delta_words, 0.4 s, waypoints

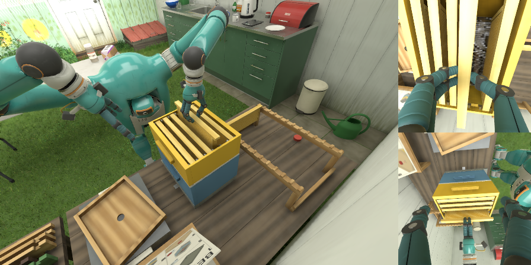R -267 343 412, 30 93 21, -57 0 82, 126, tips 0 -75 146, 12 74 146, -12 74 147. L -57 463 563, -9 99 -7, 81 11 57, 15, tips 0 16 144, 12 -16 146, -12 -16 146. Base. Camera 1528, -6 70 71, 100 8 0

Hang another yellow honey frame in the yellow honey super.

R right 0t500500500i500500501m500499500 L down 29 tipaway 0 close 15t500471484i500524489m500524489 B500500500
